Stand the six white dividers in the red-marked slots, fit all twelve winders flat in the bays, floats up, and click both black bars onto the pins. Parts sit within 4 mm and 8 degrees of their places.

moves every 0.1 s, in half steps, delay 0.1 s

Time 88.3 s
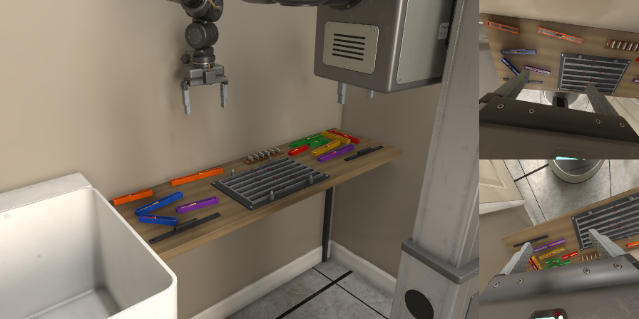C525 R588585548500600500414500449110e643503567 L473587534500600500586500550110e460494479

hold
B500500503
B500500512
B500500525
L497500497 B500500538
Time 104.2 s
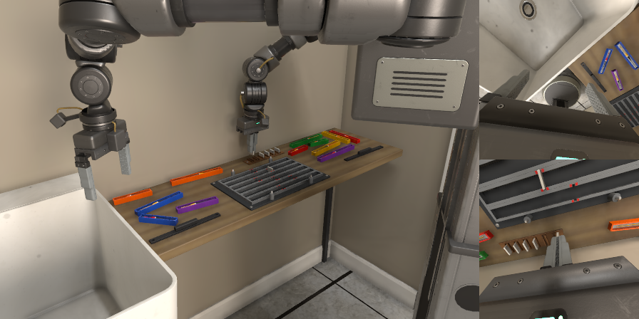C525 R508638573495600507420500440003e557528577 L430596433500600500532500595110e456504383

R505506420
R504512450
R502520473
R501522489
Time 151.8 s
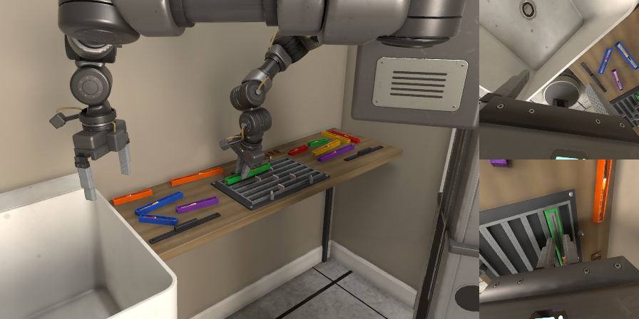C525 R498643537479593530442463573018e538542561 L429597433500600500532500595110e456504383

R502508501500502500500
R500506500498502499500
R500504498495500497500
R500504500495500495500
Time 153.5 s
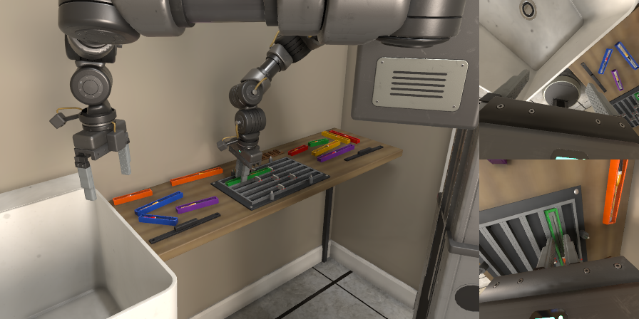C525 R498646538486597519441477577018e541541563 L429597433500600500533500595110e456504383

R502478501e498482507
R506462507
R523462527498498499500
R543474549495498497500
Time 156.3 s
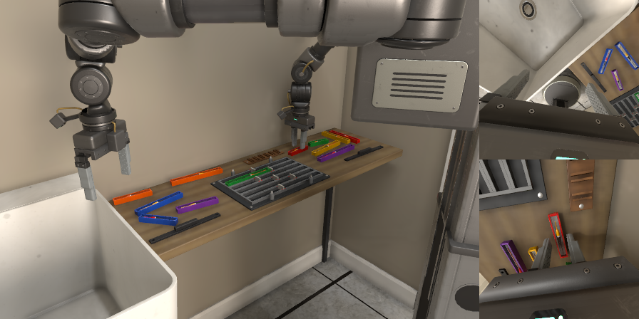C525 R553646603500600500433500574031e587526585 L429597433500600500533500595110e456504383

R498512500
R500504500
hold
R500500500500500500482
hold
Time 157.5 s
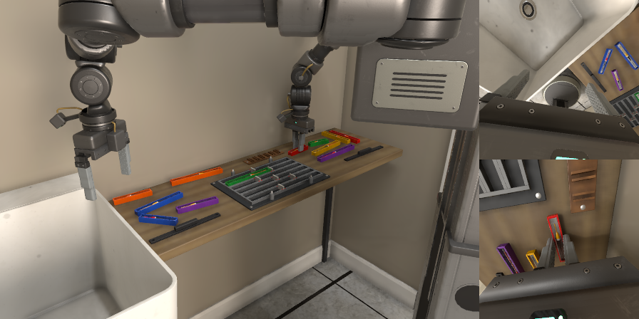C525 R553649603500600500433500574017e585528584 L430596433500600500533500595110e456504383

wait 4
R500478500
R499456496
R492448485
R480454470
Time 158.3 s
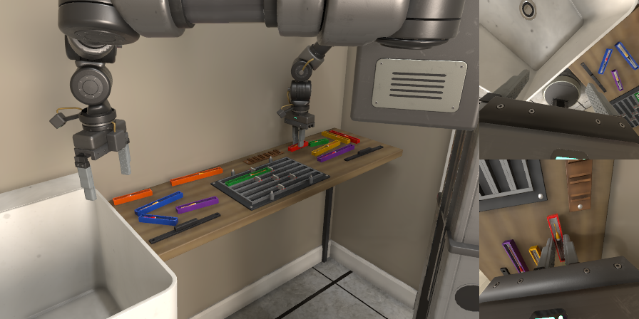C525 R553643602499600500433500574017e588525585 L429597433500600500533500595110e456504383

R460472446500502498500
R442490424
R433498411500502498500
R432500410500504500500
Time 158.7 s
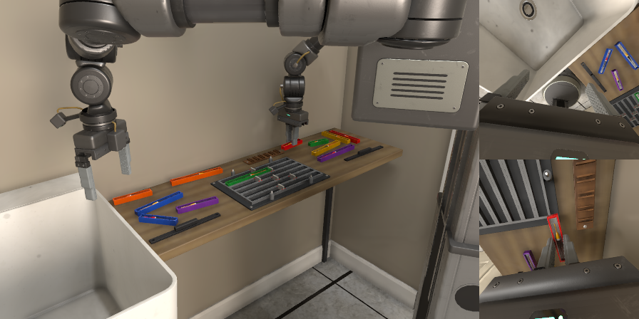C525 R544638589500600500434500575017e586522586 L430596433500600500532500595110e456504383

R432500408500504500500e437512489
R437500410
R434498409500502500500
R435500411500504500500
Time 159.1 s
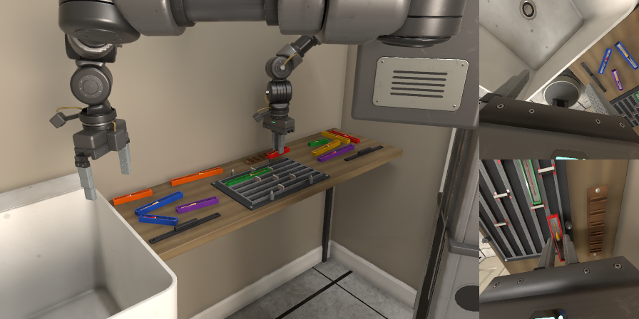C525 R529638570501600500435500576017e574525583 L430596433500600500532500595110e456504383

R432500410
R434500409500502498500
R434500409501502498500
R433498411502504500500e415516455
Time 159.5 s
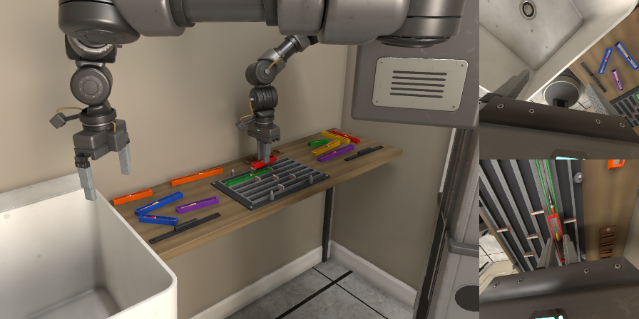C525 R515638550501600501437500578017e558530577 L430596433500600500533500595110e456504383

R438498416e420514452
R444500423500502500500e430514451
R457508443
R474514463
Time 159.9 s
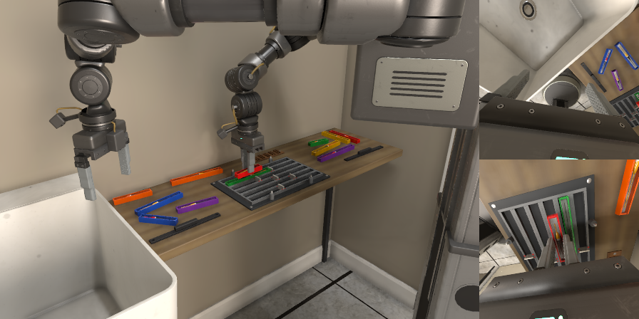C525 R503638533501600501438500579017e541533567 L429596433500600500532500595110e456504383

R487518481
R496518493
R500514500
R500506500
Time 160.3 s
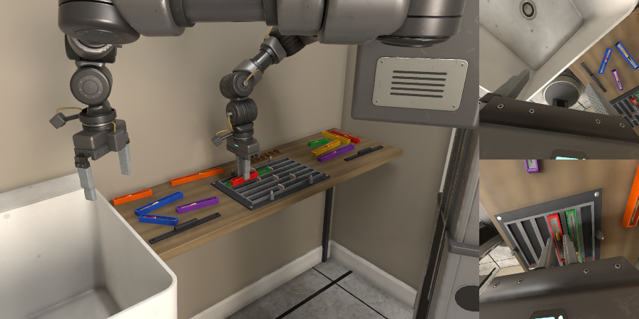C525 R500642529501600501439500579017e536537562 L429597433500600500533500595110e456504383

hold
R500500500
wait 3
R500502500
R502504501
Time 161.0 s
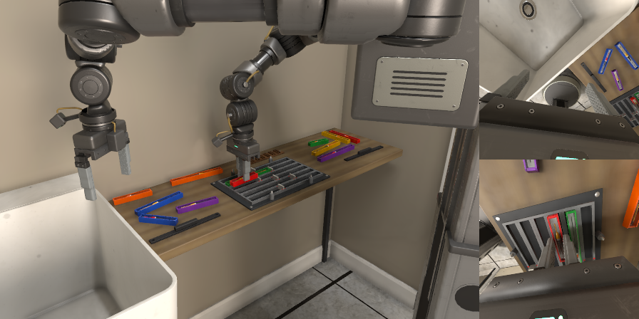C525 R500642529501600501439500579017e537537562 L429596433500600500533500595110e456504383

R504508501
R505508503
R503508503
R500508502
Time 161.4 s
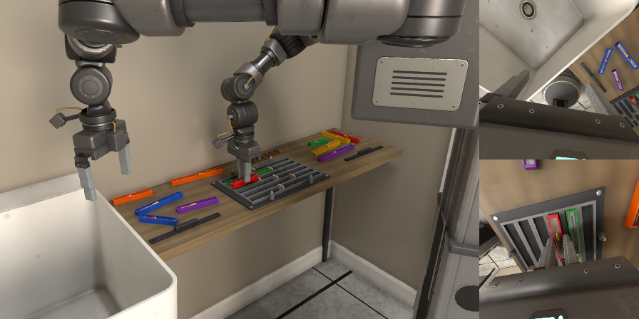C525 R501644530501600501438500579017e537538562 L429596433500600500532500595110e456504383

R500510500
R500510498
R501510498499502502500
R500508500
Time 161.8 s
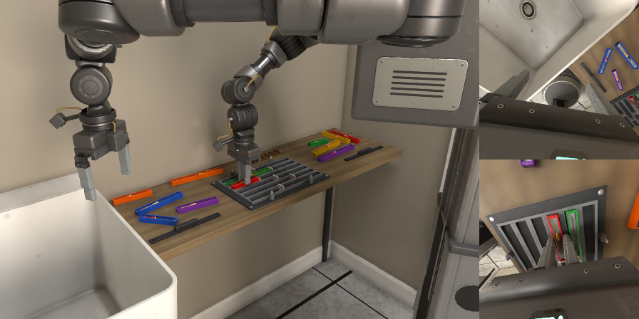C525 R501646530501600501439500579017e537539561 L429597433500600500533500595110e456504383

R500506502499500502500
hold
hold
hold
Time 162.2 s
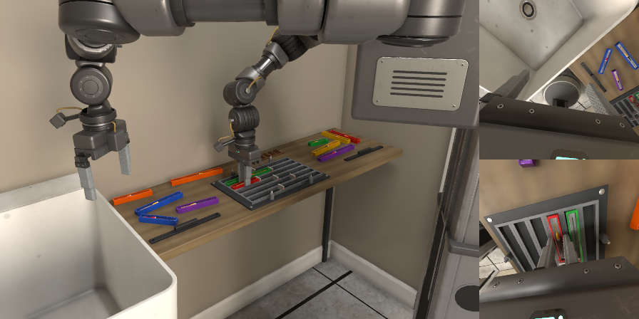C525 R501647530500600500439500579017e538540562 L430596433500600500533500595110e456504383

R500500500500500500510
R500500500500500500504
hold
hold
R500488502
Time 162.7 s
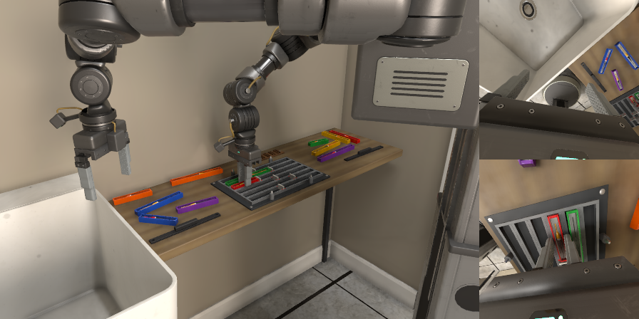C525 R501647530500600500439500579021e538540562 L430596433500600500532500595110e456504383

R504468501
R519460512
R545470532
R568484549500500500503
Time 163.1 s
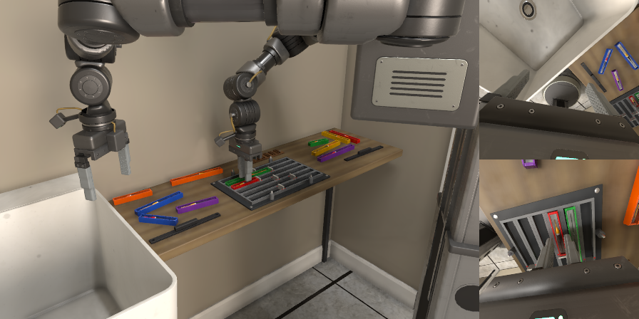C525 R503641532500600500439500579021e543536567 L429597433500600500533500595110e456504383

R583494562
R590498564
R592500564500498498500
R592500564
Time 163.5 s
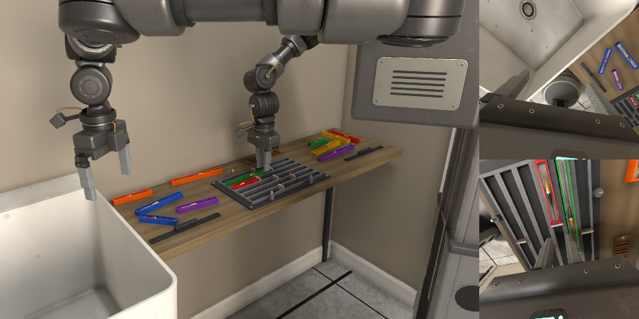C525 R521640545500600500439500579024e561532578 L430596433500600500533500595110e456504383

R590498564
R590498564500500500503
R592500566e590470523
R590500566e587468518
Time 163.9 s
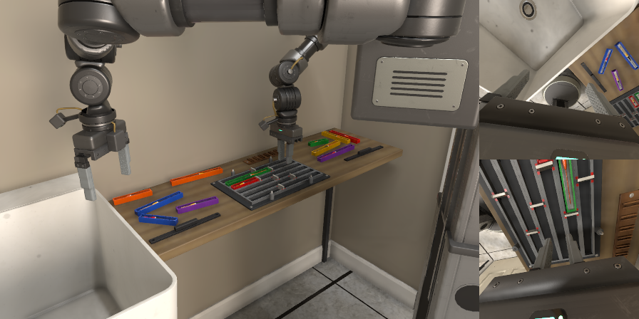C525 R538639557500600500438500579027e576528583 L429597433500600500532500595110e456504383

R588500565500498500500e585470512
R590500564
R590500566
R588500563500500500503
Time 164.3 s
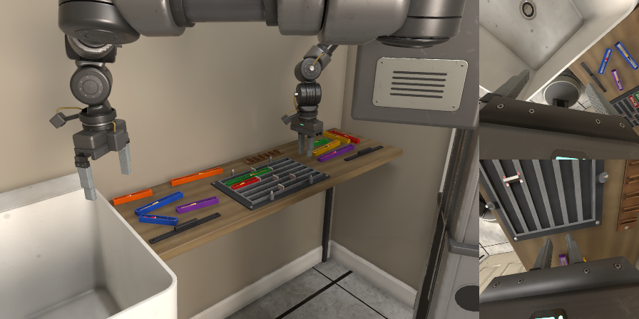C525 R557640572500600500437500578027e595522586 L429596433500600500533500595110e456504383

R588498563
R577502555500500500504
R558508541
R535514526
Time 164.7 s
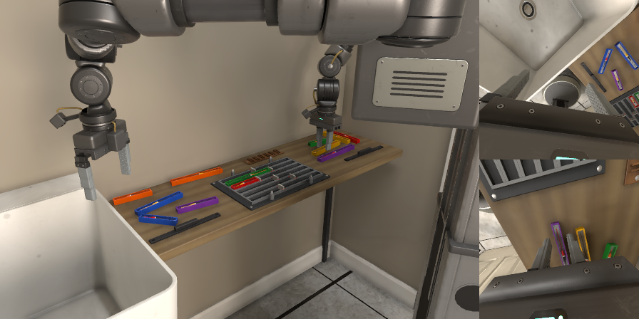C525 R577640586500600500437500578031e609517585 L430596433500600500533500595110e456504383

R517520512
R505516503
R500508500
hold
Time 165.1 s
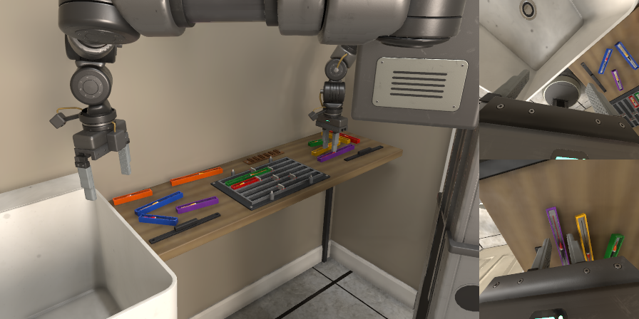C525 R580643589500600500437500578031e609518585 L429597433500600500532500595110e456504383

hold
hold
R501510498
R501520496
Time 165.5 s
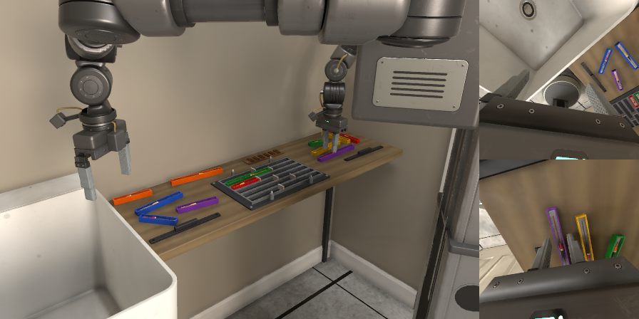C525 R581644589500600500437500578031e609518585 L430596433500600500532500595110e456504383

R500524498
R500520498
R500512498
R502504500
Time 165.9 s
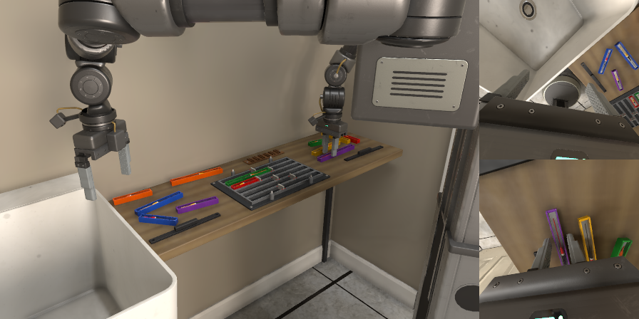C525 R581648588500600500437500578031e606521585 L429597433500600500533500595110e456504383

hold
hold
R500500500500498500482
hold
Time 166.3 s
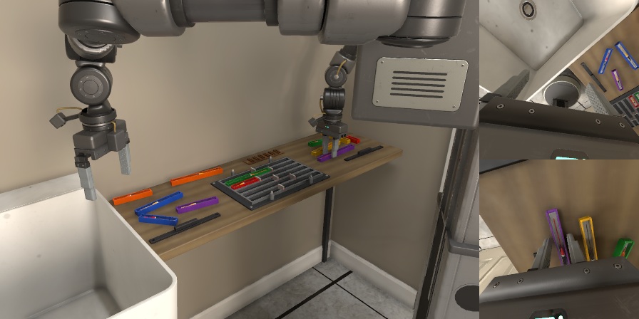C525 R581649588500600500437500578031e606521585 L430596433500600500533500595110e456504383

hold
hold
R500500500500500500493
hold
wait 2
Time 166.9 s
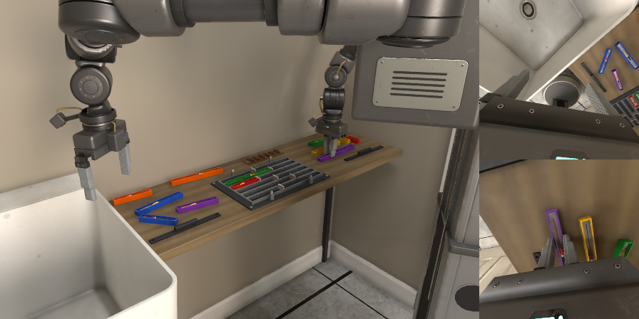C525 R581649588500600500437500577017e606522585 L430596433500600500533500595110e456504383

R500478500
R497458497
R489448490
R478452477
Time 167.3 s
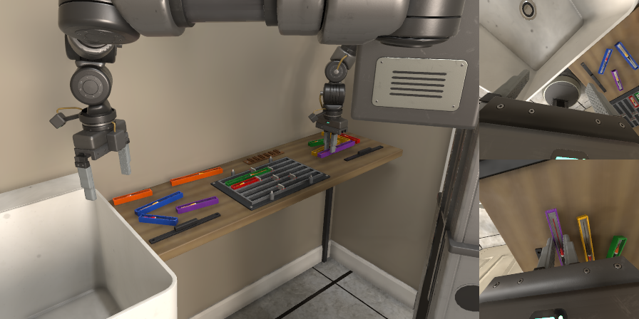C525 R580643588500600500437500577017e608519585 L429597433500600500533500595110e456504383

R456470455500502500500
R433490438
R425500428e442522506
R422500424e427522506
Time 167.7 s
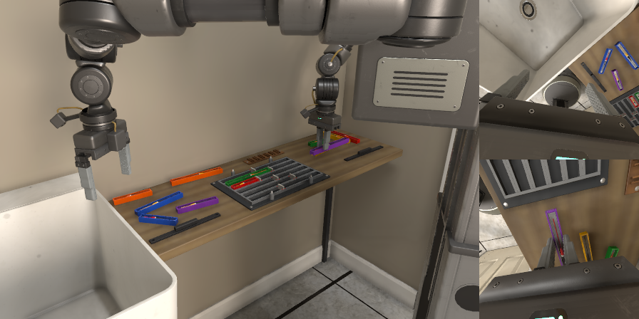C525 R570638577500600500437500578017e607517585 L430596433500600500532500595110e456504383

R422500424e422528501
R423500422
R423500422501502498500
R422500424
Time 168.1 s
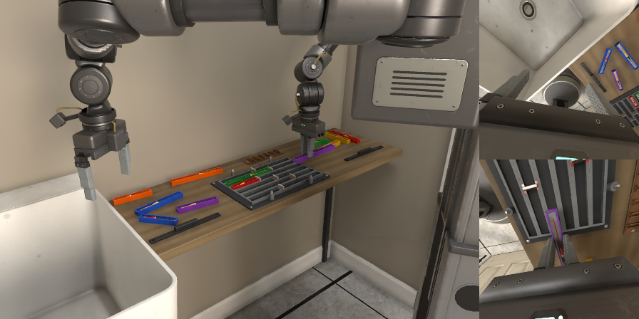C525 R553638561500600500438500578017e592523586 L430596433500600500532500595110e456504383

R422500424
R422498424
R424498424
R424500424e398522461
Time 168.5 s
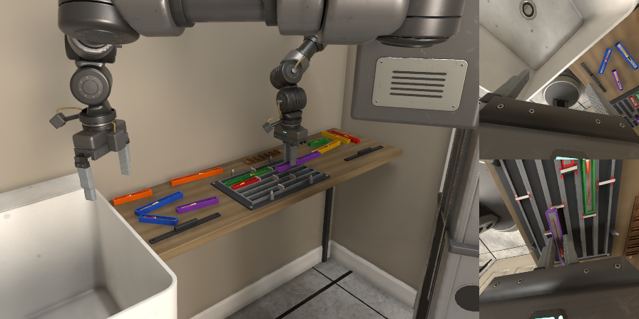C525 R536638545501600501438500579017e571530581 L429597433500600500533500595110e456504383

R424500424
R424498424500502500500
R427500427
R435502438
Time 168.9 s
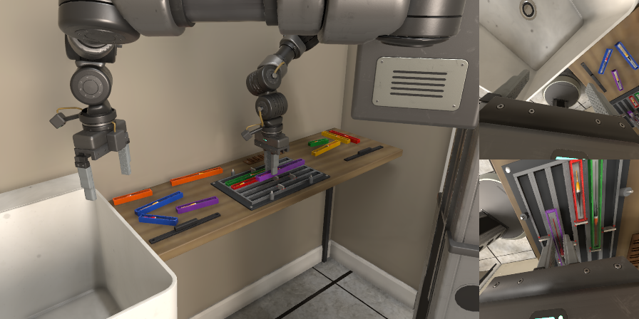C525 R518638526501600501439500579017e546535569 L429597433500600500533500595110e456504383

R453506452502500500500
R472512470
R486518485
R495518495
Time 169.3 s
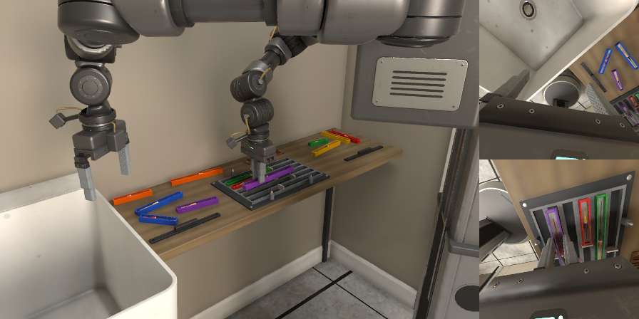C525 R511640519502600502439500579017e538538563 L429597433500600500533500595110e456504383

R500512500
R500506500
R500502500
hold
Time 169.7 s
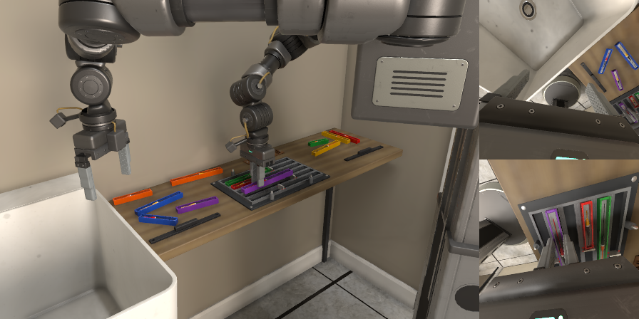C525 R511642519502600502439500579017e538540561 L430596433500600500533500595110e456504383

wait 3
R502502500
R502506501
R503508503
R505508503
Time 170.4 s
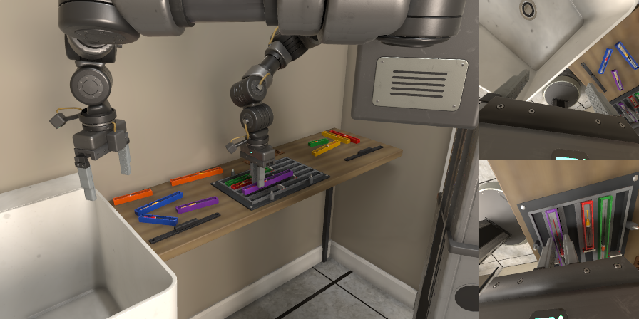C525 R511643519502600502439500579017e538540561 L429597433500600500532500595110e456504383

R505508503
R502508501
R500510500
R500510500498500500500
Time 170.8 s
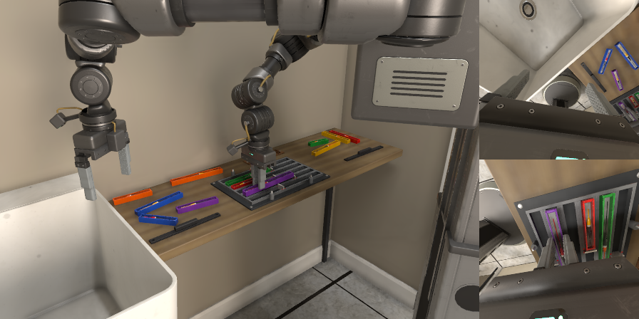C525 R512645520502600502439500579017e539541561 L430596433500600500533500595110e456504383

R500510500
R500508500499500502500
R500506500499500502500
hold
